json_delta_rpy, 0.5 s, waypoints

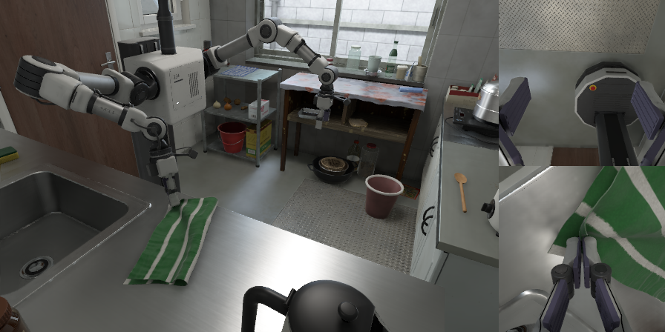R 464 -499 27, 31 -15 -94, 85 -41 34, 1. L 680 248 46, 0 0 -100, 0 -100 0, 96. Camera 1020 -1051 582, -41 76 -50, 88 48 1

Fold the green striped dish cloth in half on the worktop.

{"right": {"position": {"x": 8.1, "y": -2.4, "z": 12.0}, "rotation": {"roll": 0.1, "pitch": 0.0, "yaw": 0.0}, "grip": 0.28}, "left": {"position": {"x": 0.0, "y": -0.1, "z": 0.1}, "rotation": {"roll": -0.1, "pitch": -0.1, "yaw": 0.0}}}
